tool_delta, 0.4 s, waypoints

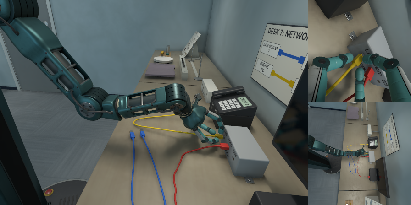R 240 380 504, 81 59 -8, 22 -42 -88, 25, tips 0 -24 152, 14 8 151, -20 11 152. Base. Camera 434, 1 46 89, 100 -3 0

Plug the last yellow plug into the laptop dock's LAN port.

R491495490504494502497t500504501i501500501m502499501 B500500500
